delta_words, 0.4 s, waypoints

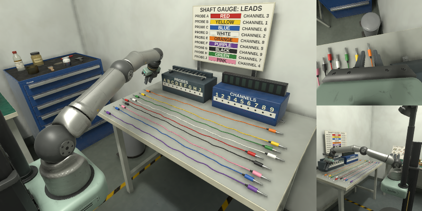R -104 478 1231, -32 87 38, 76 0 65, 25. Base. Camera 557, -4 47 88, 100 7 0

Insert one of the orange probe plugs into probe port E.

R down 5 tipaway 0 B500500500
